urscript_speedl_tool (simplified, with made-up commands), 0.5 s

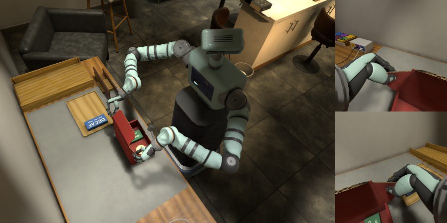R -209 1029 708, -5 67 -74, -98 13 18, 0, tips 8 34 102, 17 41 104, 6 46 107. L -67 1027 482, -69 67 27, 26 -12 96, 0, tips 8 -34 103, 18 -41 105, 3 -46 107. Base. Camera 1210, 7 81 59, 100 -9 0

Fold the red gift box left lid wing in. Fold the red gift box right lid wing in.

right: speedl(in_tool([-0.002, -0.051, 0.013, -0.24, 0.29, 0.54]), a=5)
right: rq_move(255)
right: set_thumb([0.001, -0.001, 0.000])
right: set_index([0.000, -0.002, -0.001])
right: set_middle([0.000, 0.000, 0.000])
left: speedl(in_tool([0.001, 0.051, 0.013, 0.24, 0.29, -0.55]), a=5)
left: rq_move(255)
left: set_thumb([0.002, 0.001, 0.000])
left: set_index([-0.001, 0.003, 0.000])
left: set_middle([0.000, -0.003, 0.002])
set_base([0.000, 0.000, 0.000])
